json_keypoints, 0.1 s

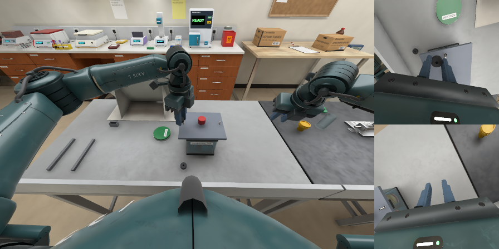R 469 -331 180, 41 -10 -91, -25 -97 0, 26. L 457 36 172, -1 0 -100, 90 -44 0, 25. Base. Camera 110 2 497, 70 2 -71, 3 -100 0
{"right": {"points": [420.3, -318.8, 288.7, 474.7, -308.7, 179.8, 463.1, -353.4, 179.6]}, "left": {"points": [457.3, 36.1, 292.2, 476.9, 26.1, 172.1, 436.4, 46.0, 172.3]}, "base": [0.0, 0.0, 0.000]}

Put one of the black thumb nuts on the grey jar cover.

{"right": {"points": [420.5, -318.5, 289.2, 475.0, -308.3, 180.3, 463.4, -353.0, 180.1]}, "left": {"points": [467.9, 13.3, 289.6, 485.7, 4.0, 169.6, 451.1, 23.1, 169.5]}, "base": [-0.2, 0.2, 0.000]}
